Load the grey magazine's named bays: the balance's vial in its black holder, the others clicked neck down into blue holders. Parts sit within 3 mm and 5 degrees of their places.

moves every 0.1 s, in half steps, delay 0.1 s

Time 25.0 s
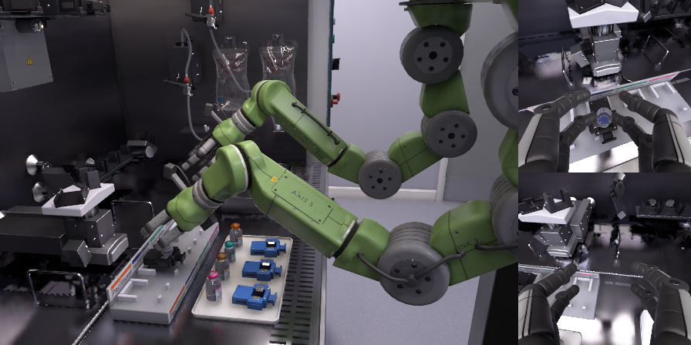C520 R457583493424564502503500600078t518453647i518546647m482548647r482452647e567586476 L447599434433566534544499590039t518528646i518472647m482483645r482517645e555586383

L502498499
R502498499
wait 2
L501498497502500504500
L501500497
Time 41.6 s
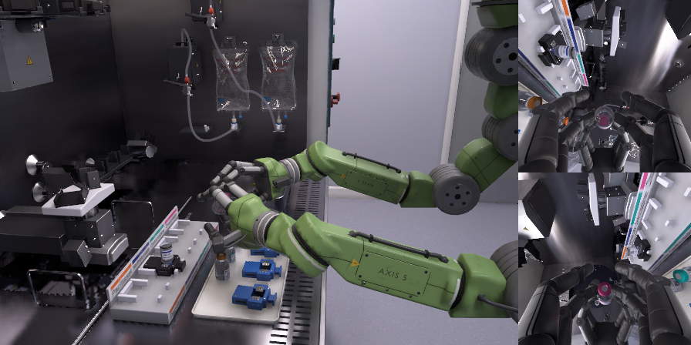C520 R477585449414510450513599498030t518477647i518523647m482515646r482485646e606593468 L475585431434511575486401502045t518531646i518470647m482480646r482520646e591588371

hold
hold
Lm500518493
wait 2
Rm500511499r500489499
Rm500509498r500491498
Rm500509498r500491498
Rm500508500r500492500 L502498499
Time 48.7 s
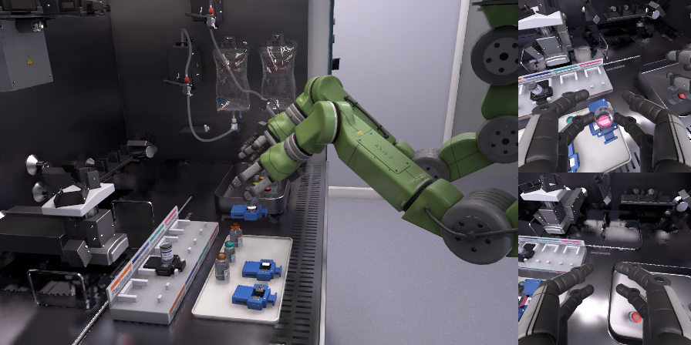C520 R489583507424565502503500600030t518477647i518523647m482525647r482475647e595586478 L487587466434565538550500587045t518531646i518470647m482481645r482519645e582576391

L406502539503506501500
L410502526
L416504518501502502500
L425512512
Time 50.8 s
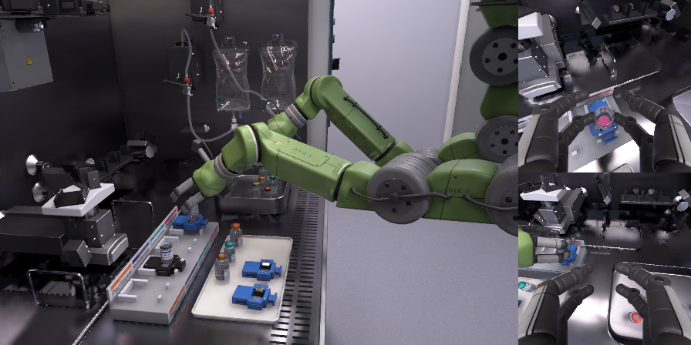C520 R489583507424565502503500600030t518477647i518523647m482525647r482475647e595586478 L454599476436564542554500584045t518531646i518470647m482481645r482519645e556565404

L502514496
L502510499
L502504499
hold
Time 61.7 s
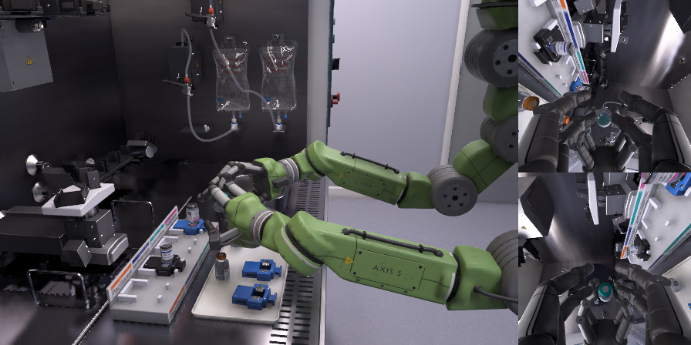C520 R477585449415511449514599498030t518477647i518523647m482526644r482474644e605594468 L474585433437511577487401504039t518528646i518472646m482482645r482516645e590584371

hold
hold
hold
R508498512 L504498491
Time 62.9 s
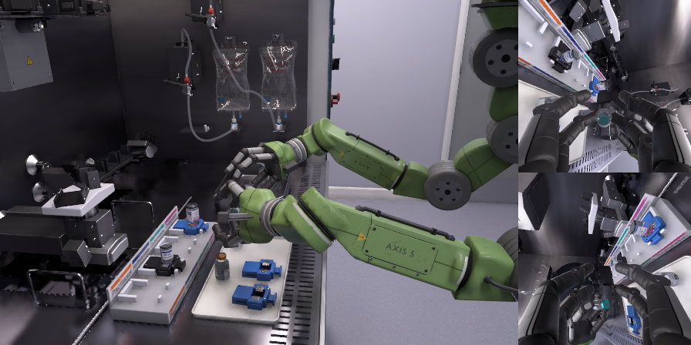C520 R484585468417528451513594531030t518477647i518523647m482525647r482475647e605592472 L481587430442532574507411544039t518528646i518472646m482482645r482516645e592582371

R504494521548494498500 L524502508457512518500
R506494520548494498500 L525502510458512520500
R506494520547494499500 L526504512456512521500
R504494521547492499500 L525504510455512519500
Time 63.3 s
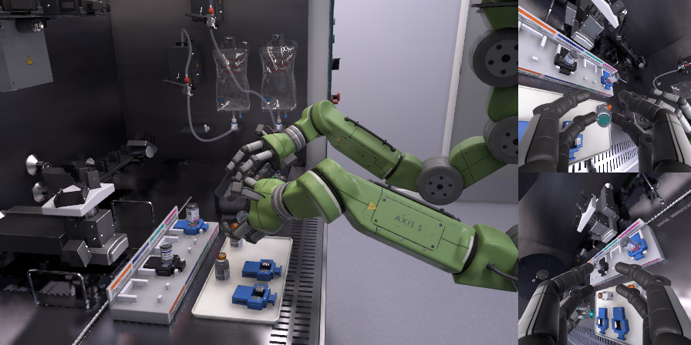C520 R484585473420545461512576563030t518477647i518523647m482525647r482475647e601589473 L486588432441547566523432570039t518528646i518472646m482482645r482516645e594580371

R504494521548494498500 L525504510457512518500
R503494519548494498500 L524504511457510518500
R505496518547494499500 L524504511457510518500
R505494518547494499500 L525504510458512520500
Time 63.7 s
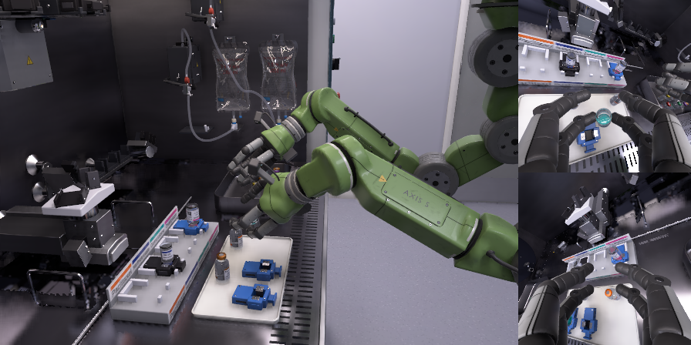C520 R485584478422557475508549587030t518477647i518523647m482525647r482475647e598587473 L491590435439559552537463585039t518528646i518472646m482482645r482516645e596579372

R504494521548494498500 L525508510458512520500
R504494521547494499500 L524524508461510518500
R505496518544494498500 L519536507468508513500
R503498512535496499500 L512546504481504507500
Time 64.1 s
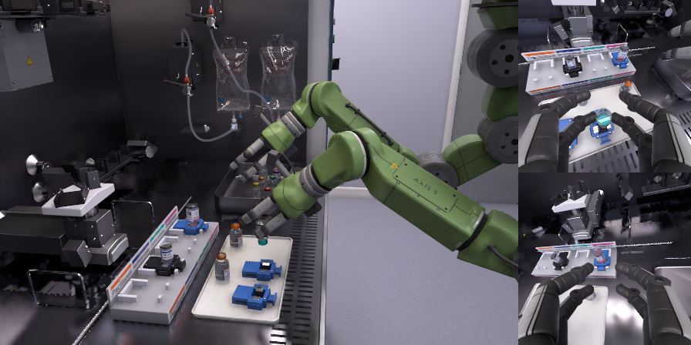C520 R485583483423563493504516599030t518477647i518523647m482525647r482475647e596587472 L496594436434565539547495588039t518528646i518472646m482482645r482516645e598579373

R503498508523498499500 L506546501
L502536499
R503498501 L502522499
R503500501502500499500 L503512498
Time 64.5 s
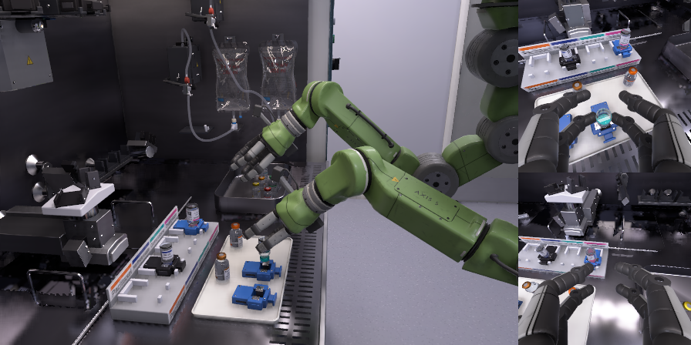C520 R486583485423564501502501600030t518477647i518523647m482525647r482475647e596587471 L497602437433565536548501588039t518528646i518472646m482482645r482516645e599582372

hold
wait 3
L503498501
L504502502501498502500
L503506501
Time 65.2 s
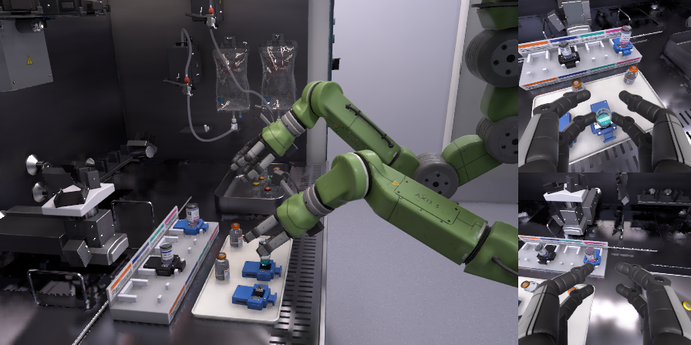C520 R486584485424565501502500600030t518477647i518523647m482525647r482475647e596587471 L497604437433565536548501588039t518528646i518472646m482482645r482516645e600582372

L502510499500500500500
L502510499
L502510499
L502510499
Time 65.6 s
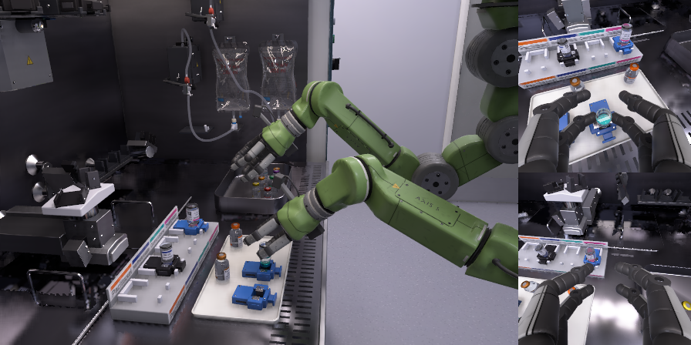C520 R486584485424565501502500600030t518477647i518523647m482525647r482475647e596587471 L497606437433565536547501588039t518528646i518472646m482482645r482516645e600583371

L502508499
L502508499
L502510499
L502510499
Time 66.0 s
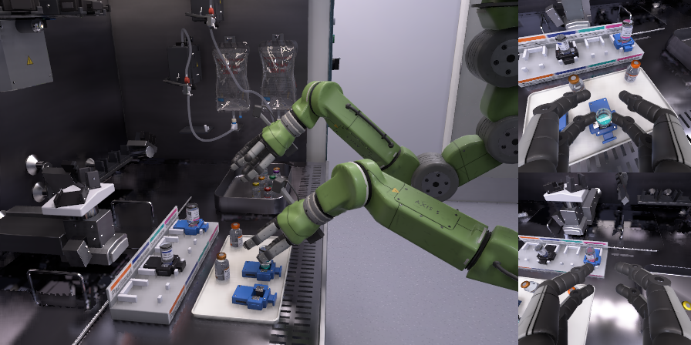C520 R486584485424565501502500600030t518477647i518523647m482525647r482475647e596587471 L497608437433565536547501588039t518528646i518472646m482482645r482516645e601583371

L502510499
L503512498
R502498499 L503514498
L503514498
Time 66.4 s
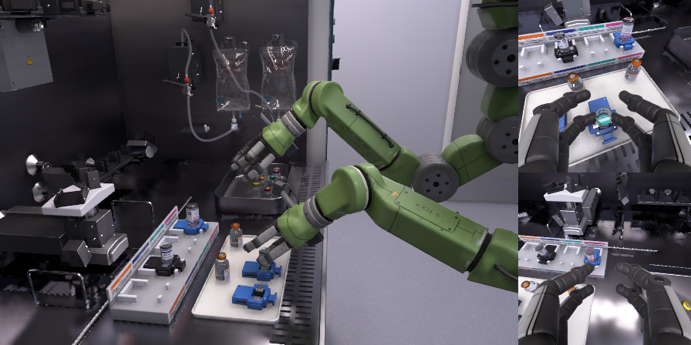C520 R486583485424565501502500600030t518477647i518523647m482525647r482475647e596587471 L497610437433565536547501588039t518528646i518472646m482482645r482516645e601584371

hold
L502500499
hold
hold
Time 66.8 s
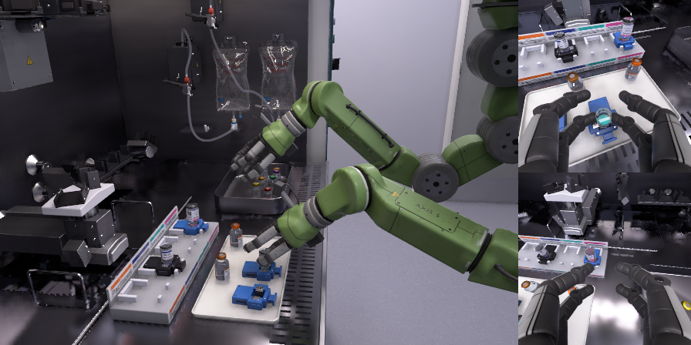C520 R486583485424565501502500600030t518477647i518523647m482525647r482475647e595587471 L497610437433565536547501588039t518528646i518472646m482482645r482516645e601584371

hold
hold
hold
L503494498
L503482498
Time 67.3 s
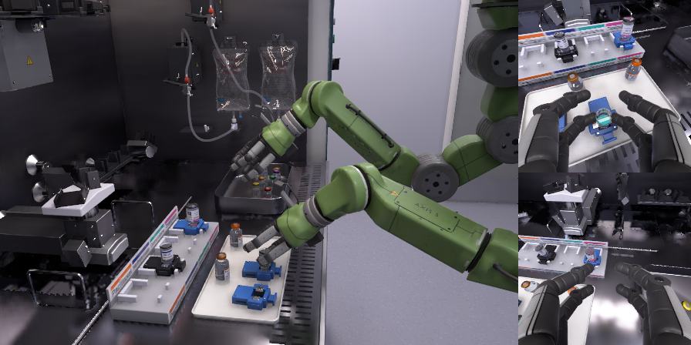C520 R486583485424565501502500600030t518477647i518523647m482525647r482475647e596587471 L497609437433565536547501588039t518528646i518472646m482482645r482516645e601584371

L502458499
L501438502
L493420504
L481414512
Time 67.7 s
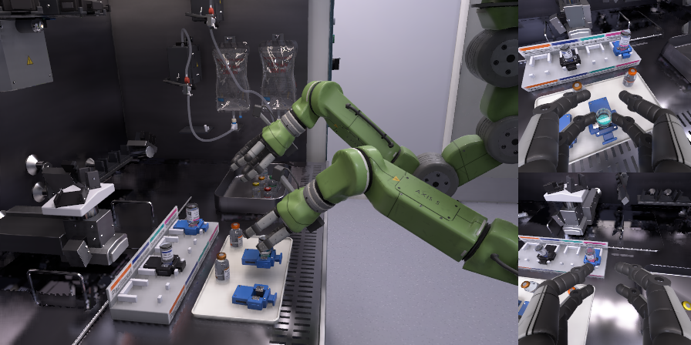C520 R486583485424565501502500600030t518477647i518523647m482525647r482475647e596587471 L497600437433565536547501588039t518528646i518472646m482482645r482516645e600582372

L448440533
L413476553
L397494558
L397500554
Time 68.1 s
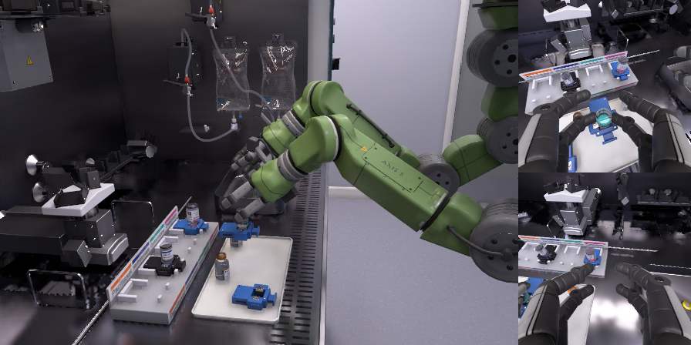C520 R486583485424565501502500600030t518477647i518523647m482525647r482475647e596587471 L482590445433565535547501588039t518528646i518472646m482482645r482516645e586576381

L401502542
L407504529
L414510517
L425518512503500501500
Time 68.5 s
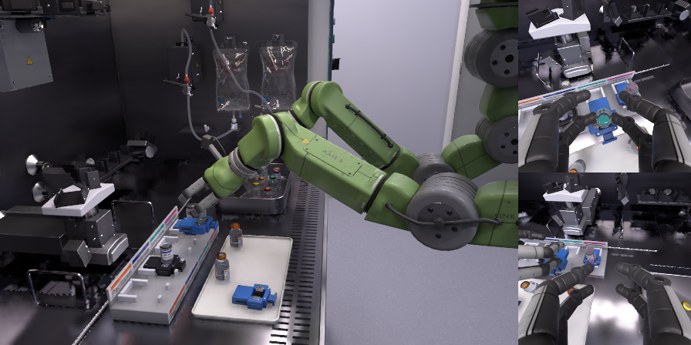C520 R486584486424565501502500600030t518477647i518523647m482525647r482475647e596587471 L460591454433566535547501588039t518528646i518472646m482482645r482516645e568569392

L452530507
L479538501
L497534499
L503520498
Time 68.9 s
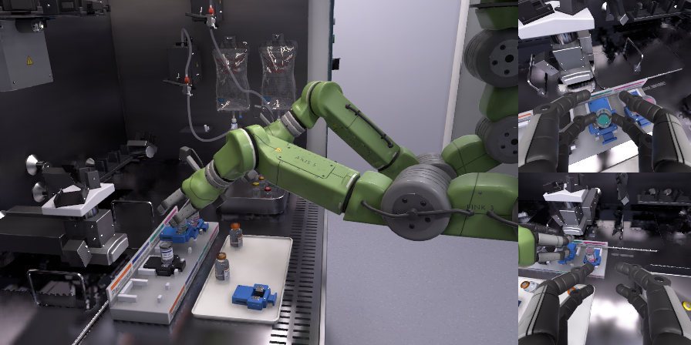C520 R485584486424565501502500600030t518477647i518523647m482525647r482475647e596587471 L451598456434566536547500588039t518528646i518472646m482482645r482516645e559567395

L503510498
hold
hold
hold
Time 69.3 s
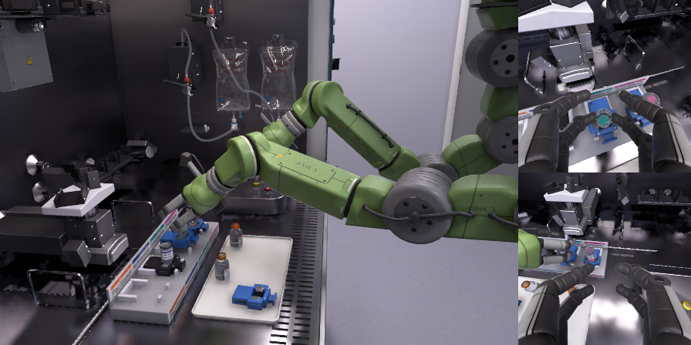C520 R486583486424565501502500600030t518477647i518523647m482525647r482475647e596587471 L451600456433565536547500588039t518528646i518472646m482482645r482516645e559568395

hold
hold
L503498498499500503500
L501500497498502504500
L501504497
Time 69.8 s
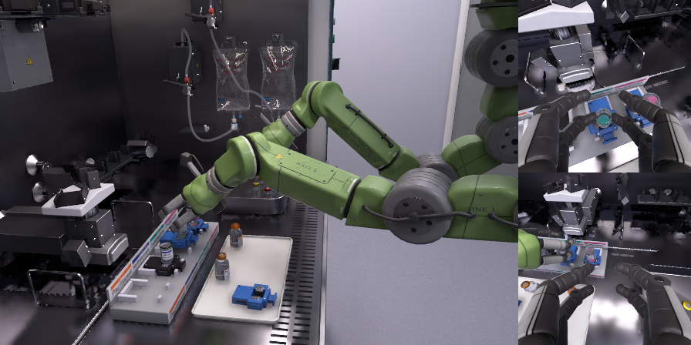C520 R486583486424565501502500600030t518477647i518523647m482525647r482475647e596587471 L451600456433565536547500588039t518528646i518472646m482482645r482516645e559568395

L501506497
L502510499
L502510499
L503510498
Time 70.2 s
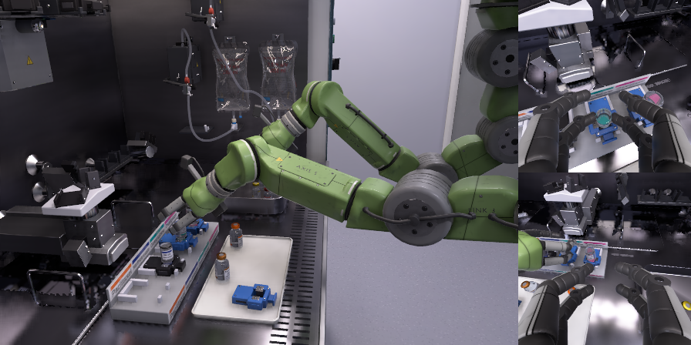C520 R486584486424565501502500600030t518477647i518523647m482525647r482475647e596587471 L450602455433565536548502588039t518528646i518472646m482482645r482516645e559569395

L503510498
hold
L502502499
hold
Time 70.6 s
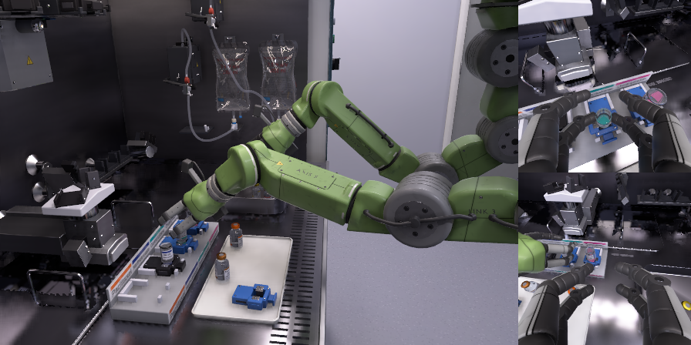C520 R486583485424565501502500600030t518477647i518523647m482525647r482475647e596587471 L451604455432564536548502588039t518528646i518472646m482482645r482516645e560570394

hold
Rm500498500r500502500 Lm500510497r500491497
L503500498m500501500r500499500
L503498498t500501500i500499500m500499500r500501500
L503496498t500502500i500498500m500499500r500501500
L505484497t500503500i500497500m500498500r500502500
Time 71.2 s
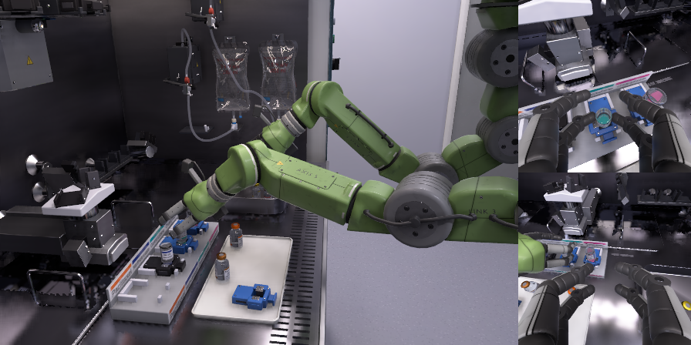C520 R486584486424565501502500600030t518477647i518523647m482523647r482477647e596587471 L451604455433565536548502588040t518528646i518472646m482480646r482518645e560570394

L511468495t500501500i500499500
L521446492t500499500i500501500
L528430484506498498500i500502500m500497500r500503500
L534440460521494492500m500494500r500508500
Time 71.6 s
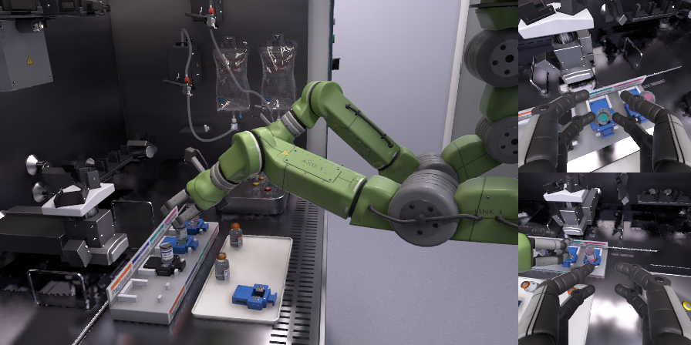C520 R486584486424565501502500600030t518477647i518523647m482523647r482477647e596587471 L454595454432564536548501588043t518529646i518471646m482479646r482520645e561569394

R502500496 L536460434534488486500m500493501r500508501
R502510477 L534478419540486481500r500506501
R503522456500498500500 L530488417542486480500i500500501
R506540427500496500500 L527494416542486480500
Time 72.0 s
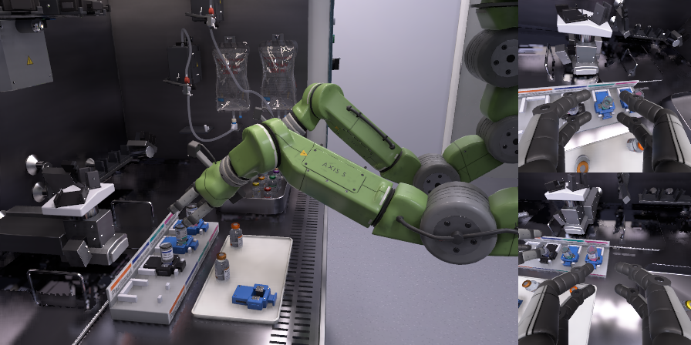C520 R486585483424565501502500600030t518477647i518523647m482523647r482477647e596587471 L461587441435561546539474588041t518529646i518472646m482472646r482528646e569571384

R506554409501494497500 L528496418542486480500r500501500
R506546420 L531496419545486481500
R506530446500496500500e509504492 L531494419545486481500e540522463
R504514473e508506495 L529494420543486482500
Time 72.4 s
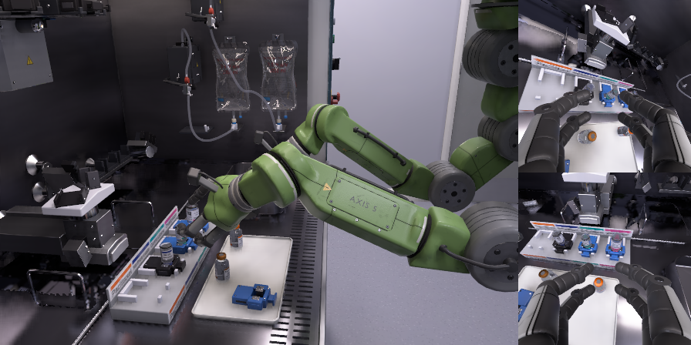C520 R487594467425566499499500600030t518477647i518523647m482523647r482477647e602590466 L467586426438554557526446580041t518529646i518471647m482472647r482528646e579574374

R502504492e502504499 L528496425540486481500
Re499500498 L523496443531488485500
L516496461522492490500
L509500480
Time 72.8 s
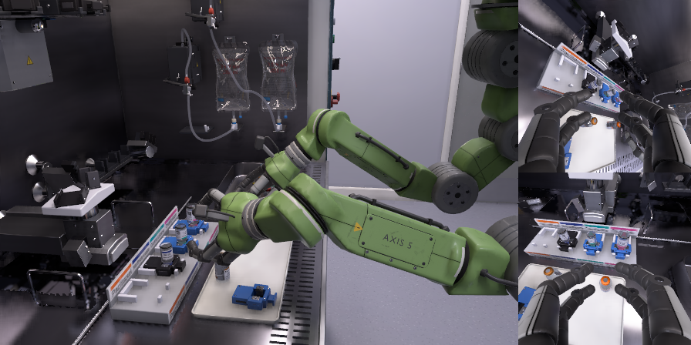C520 R487596464424565498498500600030t518477647i518523647m482523647r482477647e603591466 L473585410437543565510422561041t518529646i518471647m482472647r482529646e587577369

hold
hold
hold
R498506501
R496514500
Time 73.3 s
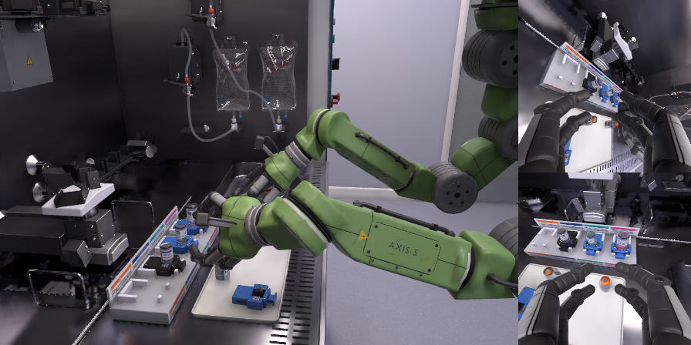C520 R487596464424565498498500600030t518477647i518523647m482523647r482477647e603591466 L474585408437542566508420559041t518529646i518471647m482472647r482529646e588578368

R491524501
R488530500500502500500 L502498499
R487530501
R486530500
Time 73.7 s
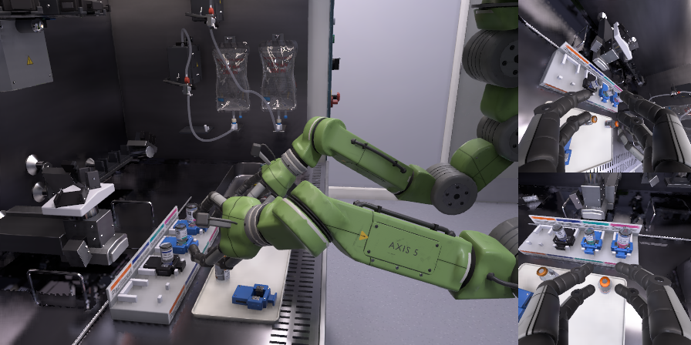C520 R485601464425566499498500600030t518477647i518523647m482523647r482477647e602592466 L474585408437542566508420559041t518529646i518471647m482472647r482529646e588578368

R486522500
R488518500
R491512501
R494508502
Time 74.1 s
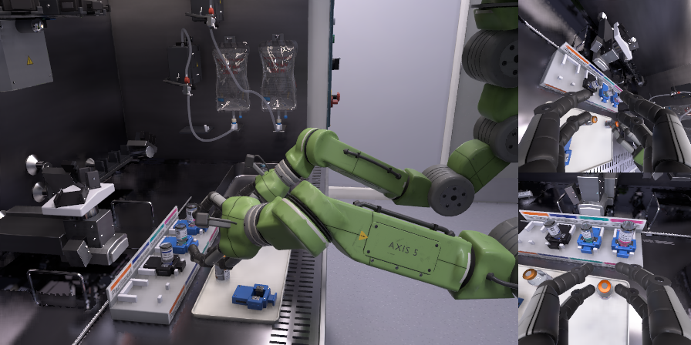C520 R481607464425566499498500600030t518477647i518523647m482523647r482477647e601593466 L474585408437542566508420559041t518529646i518471647m482472647r482529646e588578368

hold
hold
hold
R502498499m500486498r500513499
Rm500482495r500518495
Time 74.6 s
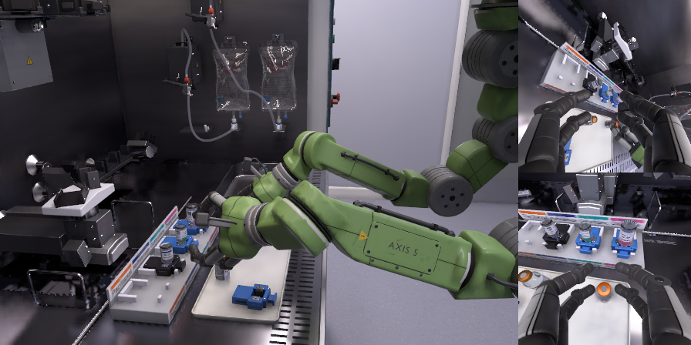C520 R480608464425566499498500600030t518477647i518523647m482523647r482477647e600593466 L474585408437542566508420559041t518529646i518471647m482472647r482529646e588578368

Rm500483494r500518494
Rm500481492r500519492
Rm500481492r500519492
hold
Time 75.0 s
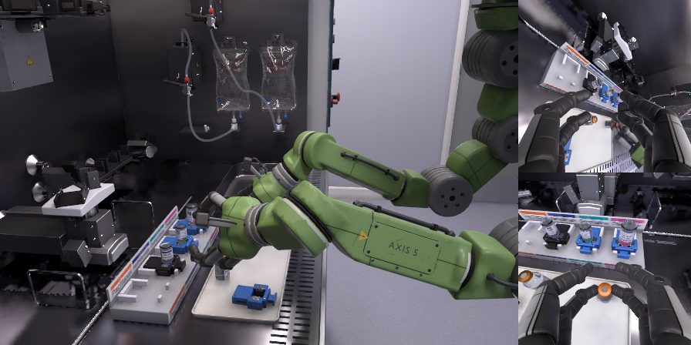C520 R480608464425566499498500600030t518477647i518523647m482515646r482484646e600593466 L474585408437542566508420559041t518529646i518471647m482472647r482529646e588578368

hold
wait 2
R503484501497500502500 L503500501503500498500t500502500i500498499m500498500r500502500
R503464501491502501500 L504500502508498497500
R502440499481504500500 L502498503512498497500i500498500
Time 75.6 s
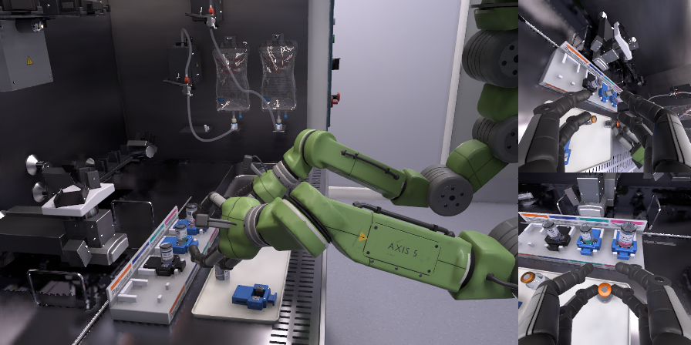C520 R480606464424565498499502600030t518477647i518523647m482515645r482484646e600592466 L474585408438541566507418557043t518530646i518471647m482471647r482529646e588578368

R501424497471504502500 L503498505516498495500
R500434493461506501500 L503500505517498494500
R500456488452506500500 L503500505520496494500
R500476486451506501500 L503500505520496494500
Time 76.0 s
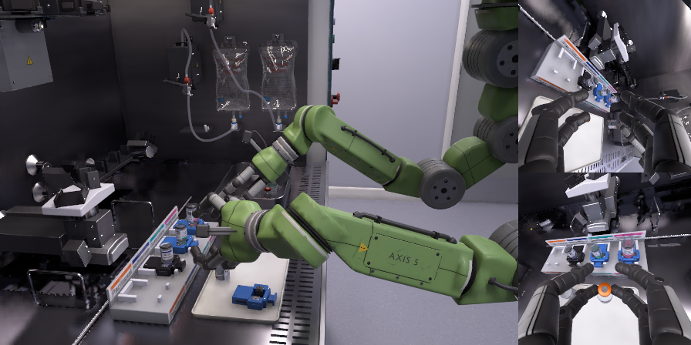C520 R480592462424563485503527596030t518477647i518523647m482515645r482484646e597589467 L474585409438535570503412547045t518530646i518469647m482470647r482530646e588578368

R499486484449508502500 L504500507517498494500
R499490484449508502500 L504500507517498494500
R498492485449508502500 L503500505520496494500
R499492484451508501500e506514506 L503500505520496494500e503502501
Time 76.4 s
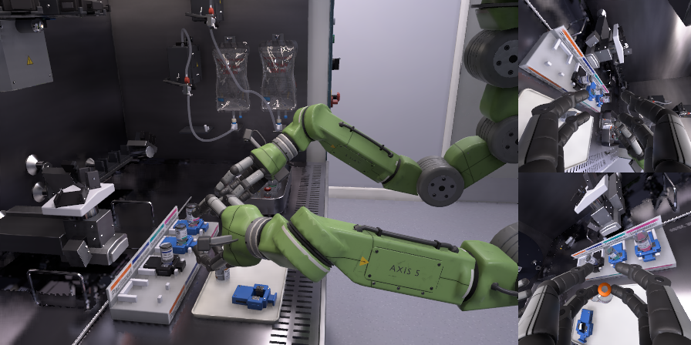C520 R479589458422553467508561579030t518477647i518523647m482515645r482485646e597588469 L474585410437528573498406534045t518531646i518469647m482470647r482530646e589579368

R499492484451508501500 L504500507517498494500
R498492482449506502500 L504498510517498494500
R498494482450506503500 L504498510518496495500
R499496484449508502500 L505502511518496495500
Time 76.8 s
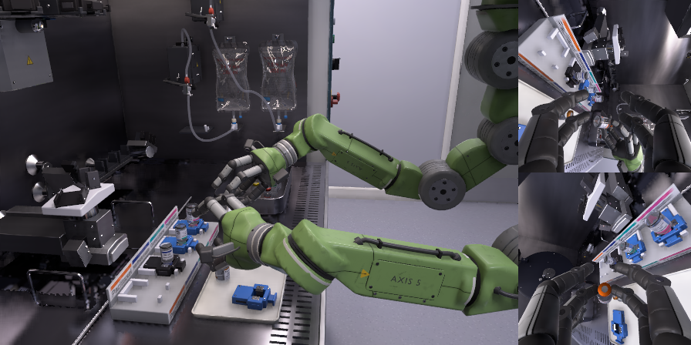C520 R478587454420538454512586550030t518477647i518523647m482515646r482485646e599591470 L474585412437521575493402521045t518531646i518469647m482470647r482530646e590580368

R501494483449508502500 L507500515519498493500
R500494481452508502500 L507498522517498494500
R498494482453508501500 L508500528516498495500
R500494486463506502500 L507500526512498497500
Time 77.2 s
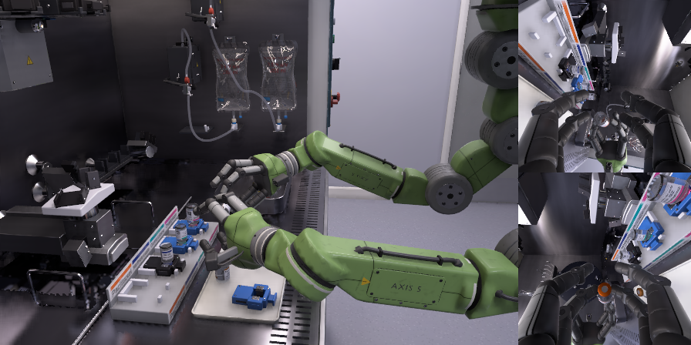C520 R478586451417521448513597518030t518477647i518523647m482515646r482485646e603593469 L475585415436514576488401509045t518531646i518469647m482470647r482530646e592581368

R502496492475504502500 L506500520506498498500
R501498494 L505498511
hold
hold
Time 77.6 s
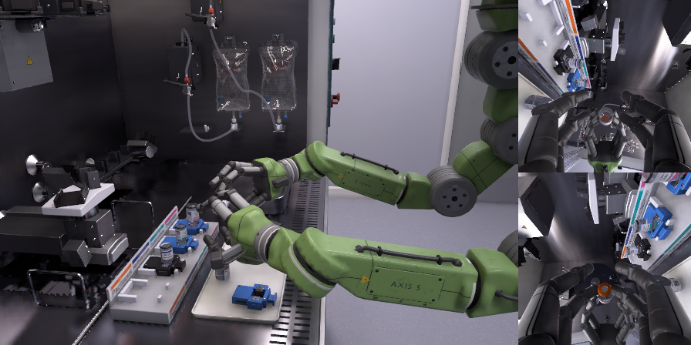C520 R477585448415510448513599498030t518477647i518523647m482515646r482485646e605594468 L476585420436511576486401503045t518531646i518469647m482470647r482530646e593582369

R503498501498500501500
hold
hold
L502498506
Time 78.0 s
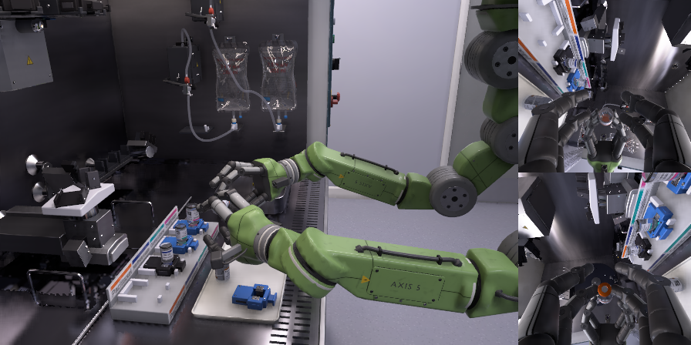C520 R477585448415510448513599497030t518477647i518523647m482515646r482485646e605594469 L476585420436511576486401503045t518531646i518469647m482470647r482530646e593582369

L500498514
L499498524
R502498499 L499498532
L497498533
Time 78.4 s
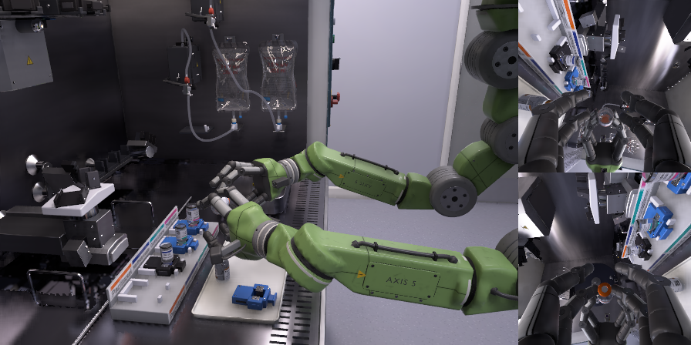C520 R477585448415510448513599497030t518477647i518523647m482515646r482485646e605594469 L475585424436511576487401503045t518531646i518469647m482470647r482530646e592582369

L499498532
L500498526
L501496516
L503498508
